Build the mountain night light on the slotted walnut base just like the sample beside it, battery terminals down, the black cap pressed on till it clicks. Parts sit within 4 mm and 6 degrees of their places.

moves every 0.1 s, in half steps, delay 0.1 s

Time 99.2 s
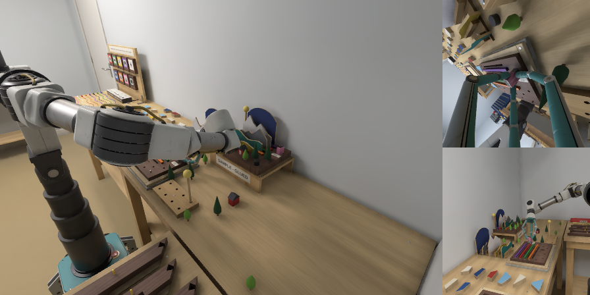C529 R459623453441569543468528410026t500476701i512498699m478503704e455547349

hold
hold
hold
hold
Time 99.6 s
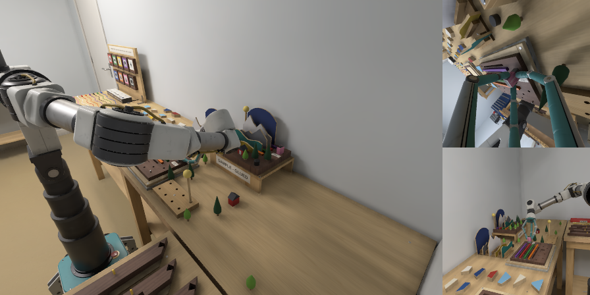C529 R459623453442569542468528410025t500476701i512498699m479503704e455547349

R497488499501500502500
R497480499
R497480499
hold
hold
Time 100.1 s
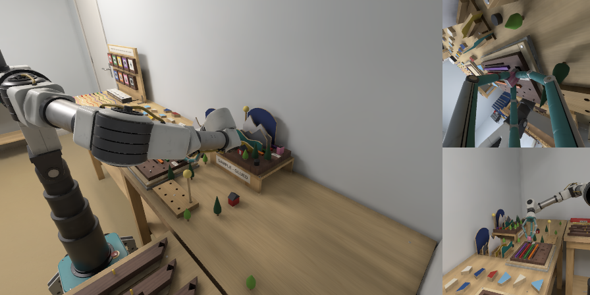C529 R459621453441569543468528410025t500476701i512498699m479503704e455547349

hold
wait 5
R487492506484504484500
R483488512473508469500
R483490512473508469500
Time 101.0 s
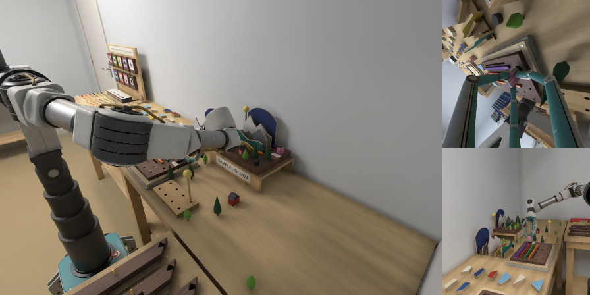C529 R459621452442570542468527409025t500476701i512498699m479504704e454547349

R490498507
hold
hold
hold
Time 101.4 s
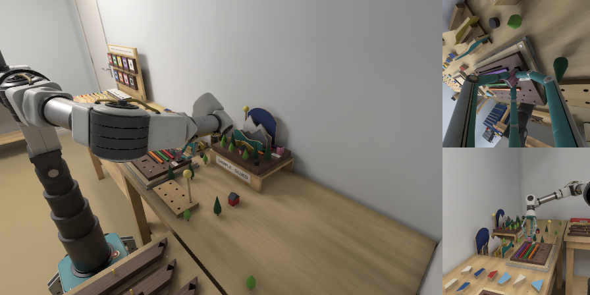C529 R458621454454582535468521408025t500476701i512498699m479504704e455545349

hold
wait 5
R496498499
R496502501498498501500
R496504501
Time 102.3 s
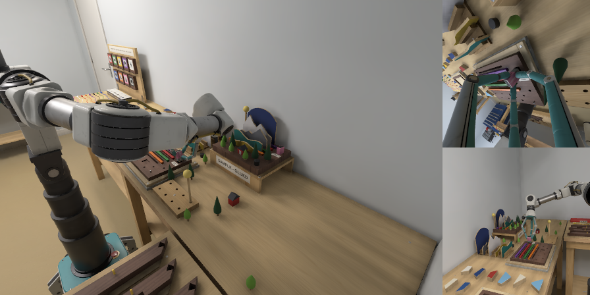C529 R458621454454582535468521408025t500476701i512498699m479504704e455545349

R496506499
R494506500501500502500
R494506500506500506500
R498506501514500510500
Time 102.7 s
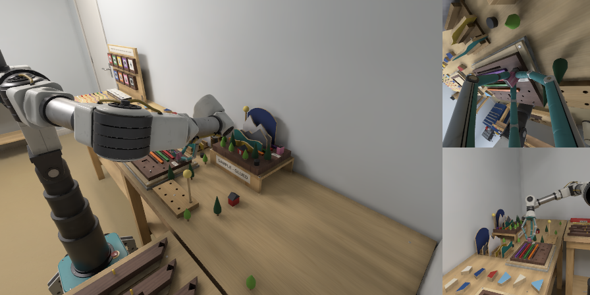C529 R457623453453581534468520407025t500476701i512498699m479504704e455545349

R503510497519500515500
R506510492519500515500
R507512489519500515500
R506512492514500512500
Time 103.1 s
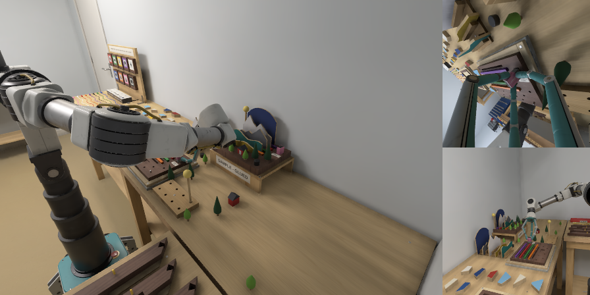C529 R458623453446573542467527410025t500476701i512498699m479504704e454547348

R503514495
R495494504496500495500
hold
R493490504494500494500m513491496
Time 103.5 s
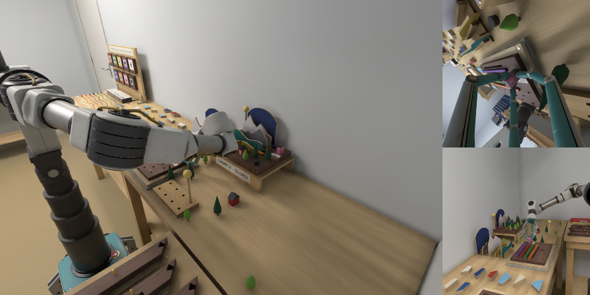C529 R458624453444570544466529411026t500476701i512498699m479503704e454548347

Rm512490496
R498496501m511490496
Rm510489496
R496492501
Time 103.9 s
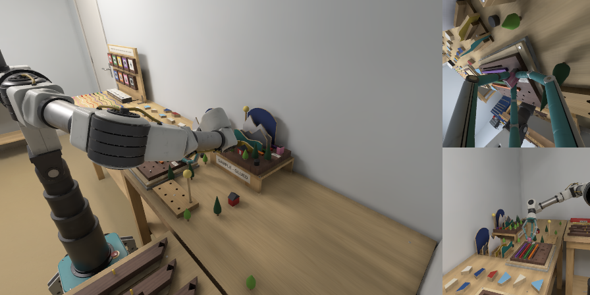C529 R458624453445572543466528410025t500476701i512498699m480504704e454548347

R496484501
R496480501
hold
R496490499
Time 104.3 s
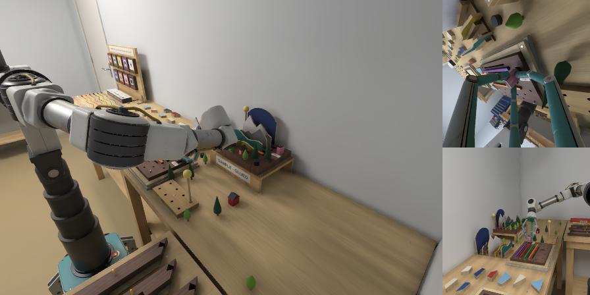C529 R458622453445572543466528410025t500476701i512498699m480504704e453547347

hold
hold
hold
R498498501
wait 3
R496498501493500498500
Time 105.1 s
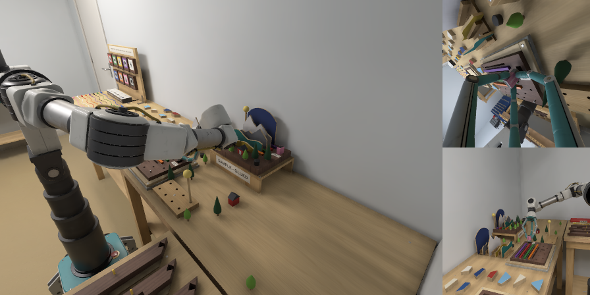C529 R458621453445572543466528410025t500476701i512498699m480504704e453547347

R495496506481502493500
R497498509476502489500
R498500507481502491500
R499506503
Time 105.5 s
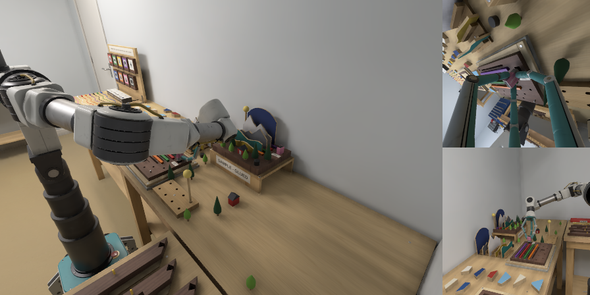C529 R458622454448577537466521408025t500476701i512498699m480504704e455546349

R495508497
R494508500503500501500
R494506502508500506500
R498508501514500510500
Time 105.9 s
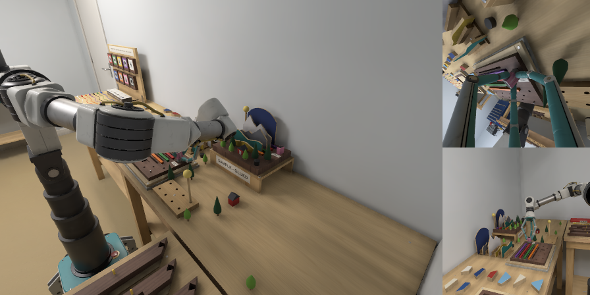C529 R458623454449578535466519408025t500476701i512498699m480504704e456546350

R501510496517500514500
R504512492519500515500
R496496501494500495500
R494492506i500497500
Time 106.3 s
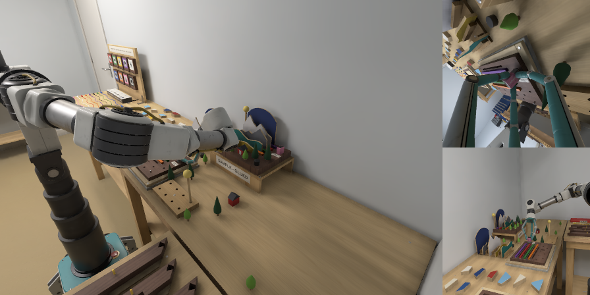C529 R458624453443570542465525410025t500476701i512498699m479503704e455548349

hold
hold
hold
hold
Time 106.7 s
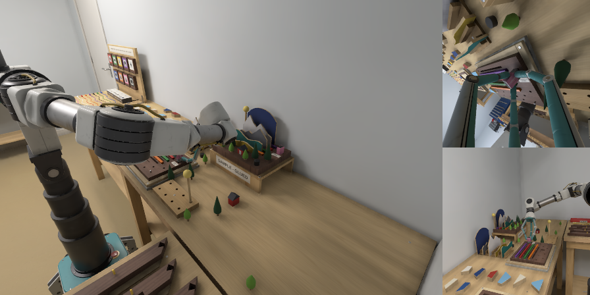C529 R458624454447576538466521409026t500476701i512495699m479503704e455547350

R497488499
R497480499
R497480499
hold
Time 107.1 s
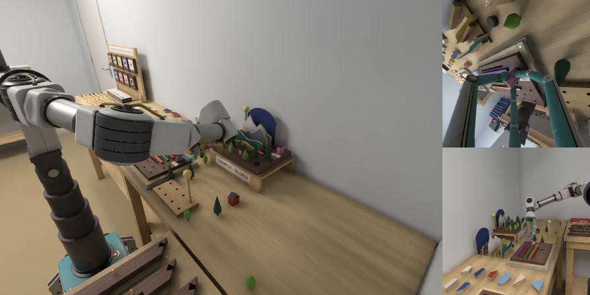C529 R458622454447576538466521408026t500476701i512495699m479503704e455547350

hold
hold
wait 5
R496496501501496496500
R497494503498490486500
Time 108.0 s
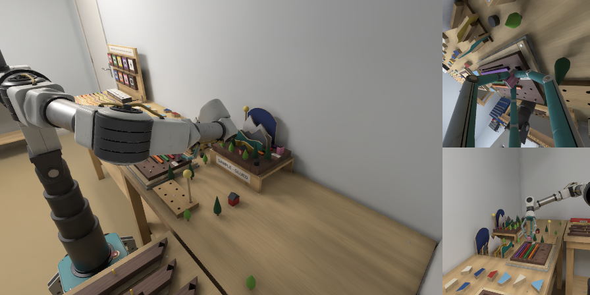C529 R458621454447576537466521408026t500476701i512495699m479503704e455547349

R494492502498488480500
R490494501500492475500
R489498499504496478500
R491504499
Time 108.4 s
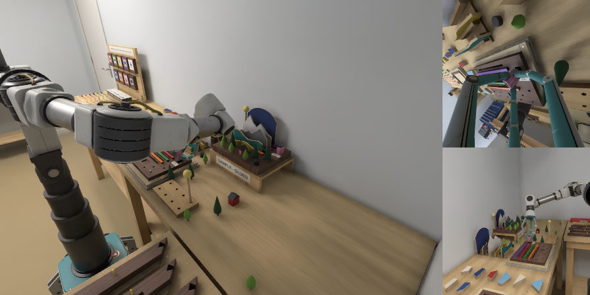C529 R458621454454582535473524407026t500476701i512495699m479503704e455546349

R496506499
R496508501
R496506499
R493502498
